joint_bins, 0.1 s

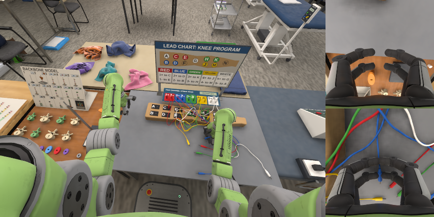R joints 8 -4 22 87 48 -132 -162, 456 -250 767, 0 0 -100, -93 -38 0, 0, tips 18 -6 130, 18 5 130, -18 10 129, -18 -10 129. L joints 13 2 64 33 42 -122 33, 552 301 845, 0 0 -100, -100 -6 0, 19, tips 18 17 130, 18 -18 131, -18 -18 131, -18 18 131. Torso joints 707. Base. Camera 106 8 1543, 57 6 -82, 11 -99 0

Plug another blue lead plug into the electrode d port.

126 125 131 130 130 125 133 0 128 128 128 128 128 128 128 128 128 128 128 128 128 128 128 128 128 128 128 38 128 128 128 128 128 128 128 128 128 128 128 128 128 128 128 128
